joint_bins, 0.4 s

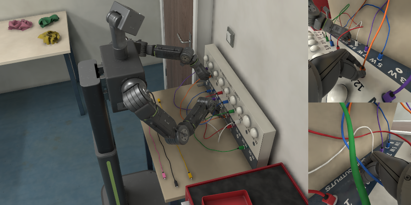R joints 29 7 -51 75 12 -51 -64, 562 7 56, 72 -30 -63, 0 90 -43, 1, tips 13 30 104, 14 50 106, 5 38 52, -8 36 47, -18 35 43. L joints 30 49 -41 104 49 -54 -76, 558 244 172, 71 29 -64, 0 91 42, 1, tips 14 -30 104, 13 -50 105, 6 -38 52, -9 -36 47, -18 -35 43. Torso joints 845. Base. Camera -55 -1282 1440, 13 73 -67, 97 -23 -6

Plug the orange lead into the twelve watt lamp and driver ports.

133 126 128 118 133 132 124 0 128 128 128 128 128 128 128 128 128 128 128 128 128 128 128 133 124 127 119 131 129 122 0 128 128 128 128 128 128 128 128 128 128 128 128 128 128 128 128 128 128 128
